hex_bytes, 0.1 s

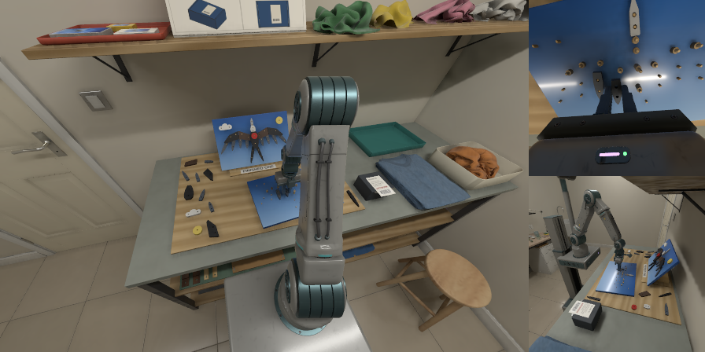R 104 660 517, 0 100 -1, 97 0 25, 17. Base. Head -14 47. Camera 1543, 0 73 68, 100 0 0

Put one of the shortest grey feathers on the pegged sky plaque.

8017FA81B800800800FFF800800800800800
